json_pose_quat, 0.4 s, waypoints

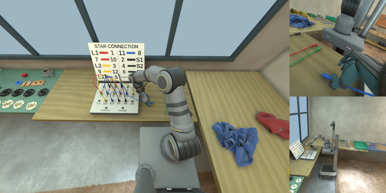R 356 120 40, 5 -43 -90, -99 -11 0, 17, tips 14 19 91, 14 60 92, 5 37 63. Base. Head 0 57. Camera 9 159 664, 54 0 -84, 0 -100 0
{"arm": {"position": [0.356, 0.120, 0.040], "rotation": [0.149, 0.725, -0.651, 0.167], "gripper": 0.017, "thumb": [0.014, 0.019, 0.091], "index": [0.014, 0.060, 0.092], "middle": [0.005, 0.037, 0.063]}, "base": [0.000, 0.000, 0.000], "head": [-0.002, 0.999]}

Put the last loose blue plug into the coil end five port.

{"arm": {"position": [0.372, 0.112, 0.022], "rotation": [0.140, 0.720, -0.661, 0.156], "index": [0.014, 0.061, 0.091]}, "base": [0.000, -0.001, 0.000], "head": [-0.003, 0.999]}
